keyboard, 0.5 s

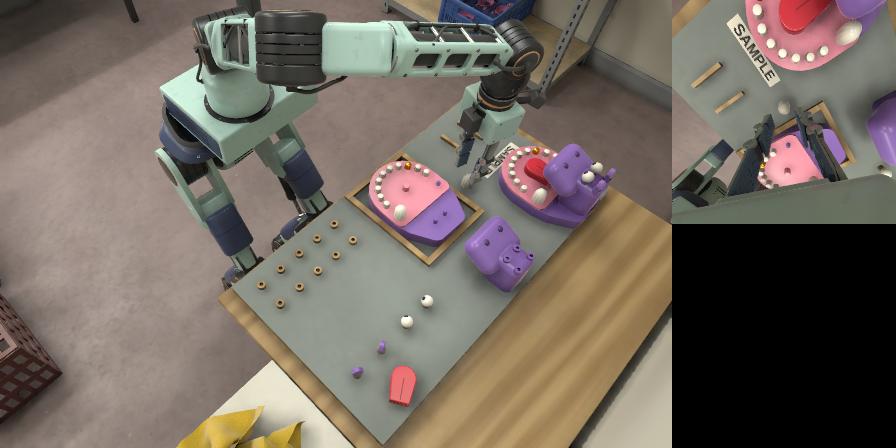R 270 785 630, -1 100 0, 45 0 -89, 38. Base. Camera 865, 0 85 53, 100 0 0

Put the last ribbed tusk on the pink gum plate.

> d4 f6 w2 q5
